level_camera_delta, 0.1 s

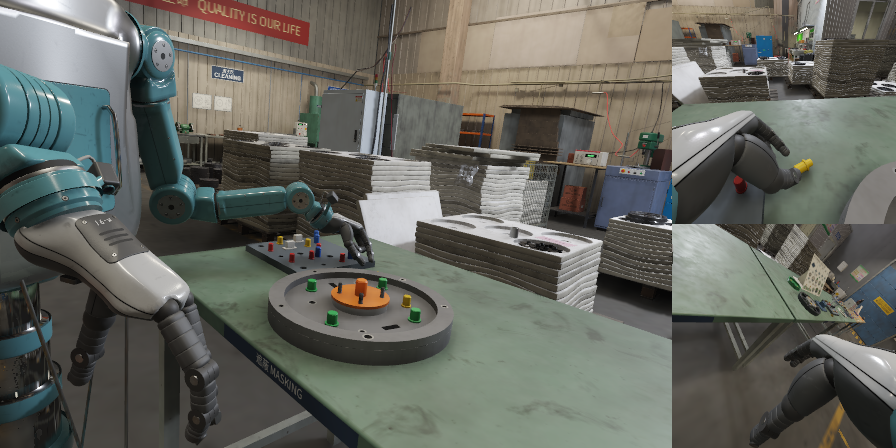R -131 205 289, 0 100 0, 94 0 -34, 96, tips 15 -12 123, 21 106 124, 4 106 125. L 100 301 1008, 53 76 -38, -58 0 -81, 12, tips 15 -28 124, 15 -67 125, 7 -44 74. Base. Camera 342, 2 21 98, 100 -9 0

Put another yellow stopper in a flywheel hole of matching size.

R500500500 L500507500496487495501t500500500i500500500m500500499 B500500500
